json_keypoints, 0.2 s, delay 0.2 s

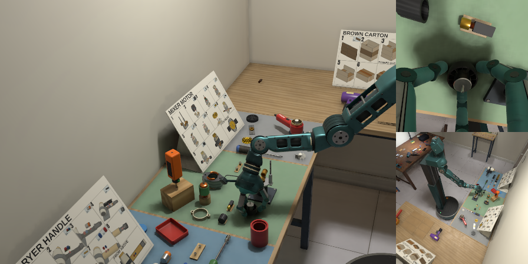R 597 134 22, 0 0 -100, -45 -89 0, 52, tips 0 -35 152, 30 17 153, -30 17 153. Base. Camera 427 1411 1134, 22 -83 -52, -97 -21 -8
{"arm": {"points": [597.2, 135.0, 142.2, 613.1, 166.7, 22.1, 581.0, 102.2, 22.4], "thumb": [0.0, -34.6, 152.3], "index": [29.6, 17.1, 152.8], "middle": [-29.5, 17.1, 152.6]}, "base": [0.0, 0.0, 0.000]}

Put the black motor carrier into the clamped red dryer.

{"arm": {"points": [597.1, 135.0, 142.3, 608.1, 156.7, 22.2, 585.9, 112.2, 22.4], "thumb": [0.0, -27.8, 152.3], "index": [24.4, 14.0, 151.6], "middle": [-24.8, 14.5, 151.4]}}
